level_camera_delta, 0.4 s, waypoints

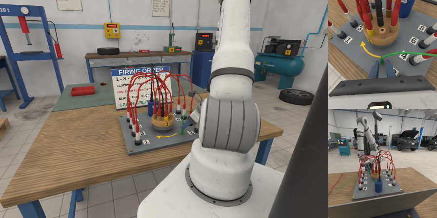R 103 408 720, -54 79 30, 49 0 87, 19. Base. Camera 475, 0 40 91, 100 0 0

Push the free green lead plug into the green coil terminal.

R510485497501500500500 B500500500
